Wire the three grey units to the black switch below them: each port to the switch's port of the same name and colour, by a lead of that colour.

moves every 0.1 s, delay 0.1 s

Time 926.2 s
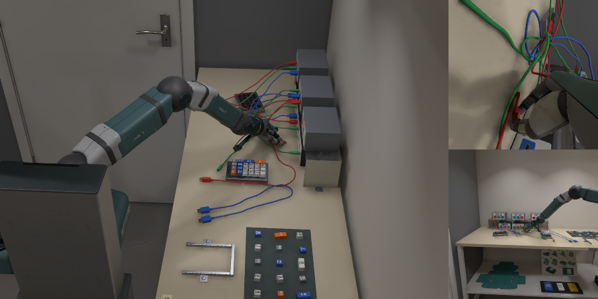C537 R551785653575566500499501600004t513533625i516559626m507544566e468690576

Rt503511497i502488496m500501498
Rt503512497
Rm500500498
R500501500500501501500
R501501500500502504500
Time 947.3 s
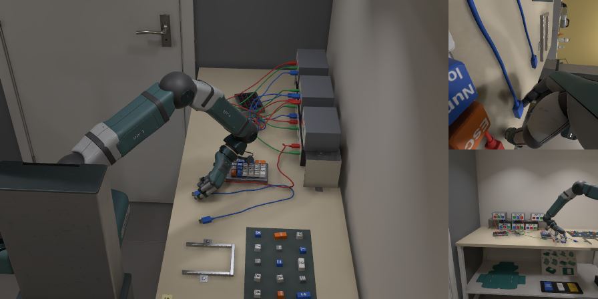C537 R483785586431572509488501401027t515518624i515576625m507543574e471683569

hold
Rt500504500i500494500
hold
Rt500504500
Rt501504500i501494500
Ri501494500
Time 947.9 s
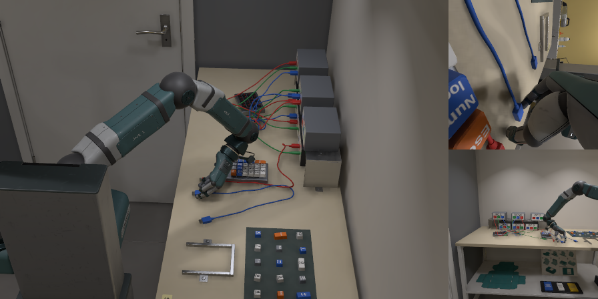C537 R484785586431572509488501401021t515521624i514572626m507543574e471683569

Rt501503501i501493500
Rt500503500i501493499
Rt500504500i501492499
Rt500505500
Rt500505500i500495500
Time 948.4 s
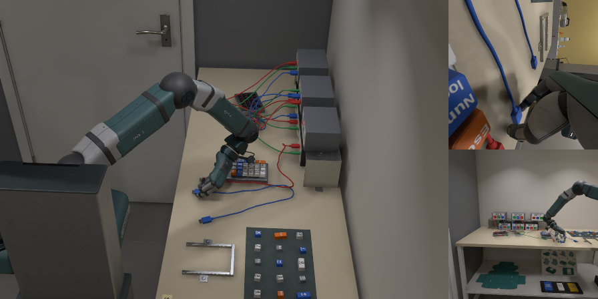C537 R484785586431572509488501401014t515525624i515565625m507543574e471683569

Rt500505500i500495500
Rt501505500i501495500
Rt500501499i500497499
Rt500504499i501493498m500500498
R500501500500501499500t500506498i501492497m500500497
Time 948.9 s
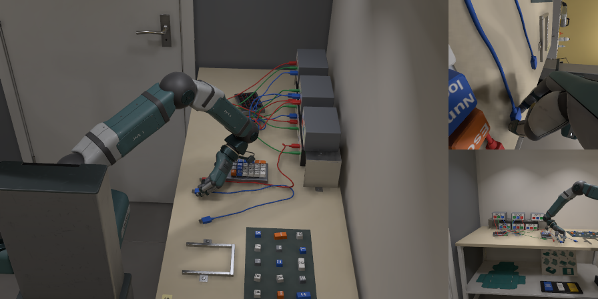C537 R484785586431572509488501401008t515530625i515563626m507543574e471683569

R500500499499504493500
R499499497498507488500i501492498m500500497
R498498490499507490500t501506498m500500497
R498498482499506495500m500500497
R499499477500504502500t501506499i501495499m500500497
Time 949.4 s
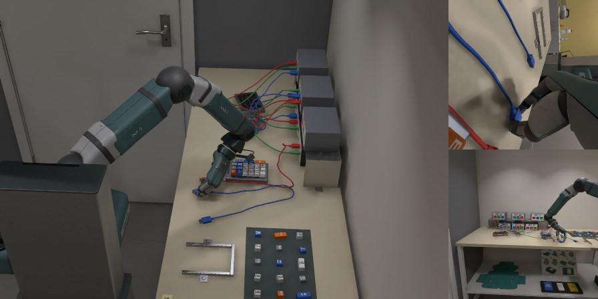C537 R483785585440579512481501402007t515530624i516560625m507544570e469677567

R500500477501501507500t501505499i501497499m500500497
R501502477502500510500
R501503478503500512500i500496499m499500500
R501503483503498515500
R501504490503496516500
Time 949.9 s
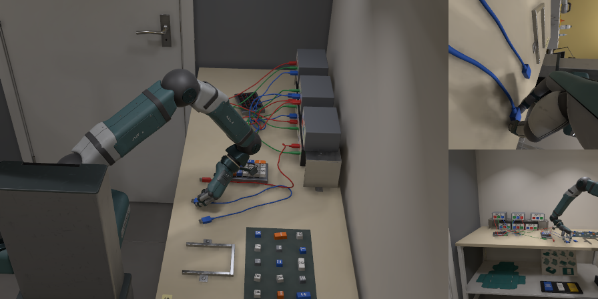C537 R483785573432571516478501403008t515530624i516561626m507544567e474677561

R501503496502497511500
R500501498501499504500
hold
hold
hold
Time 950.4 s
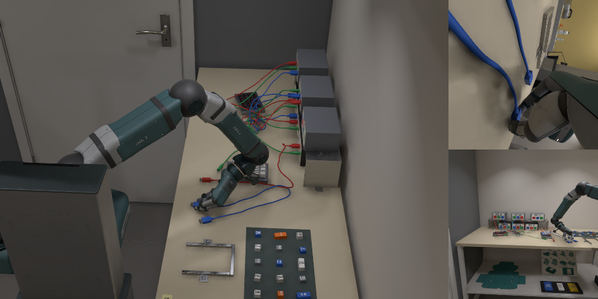C537 R483785570421560516481501402008t515530624i515561626m506544567e478683560

hold
Rt501507499i501492498
R500499500t501508498i501491497m500501498
R501493500t501509498m500500497
R502486501
R506479502m500501498
R510475503500501500500
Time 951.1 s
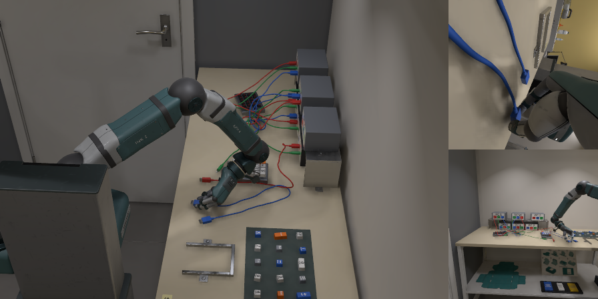C537 R484783570421560516480501402007t515530624i515561625m506544565e478681559

R511477504
R510483504
R506491502
hold
hold
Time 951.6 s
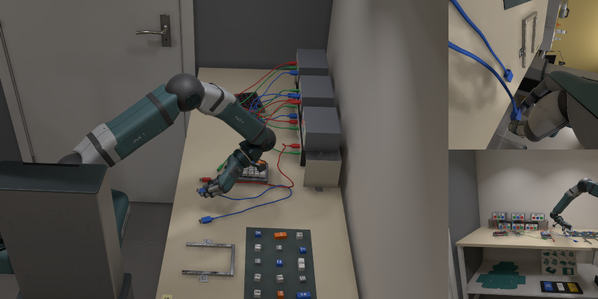C537 R488773572422560517479501402008t515530624i515561625m506545564e477678558

R500500500
R501500501501500500500
R503497503506498499500
R506495506512495498500
R510491509519491497500
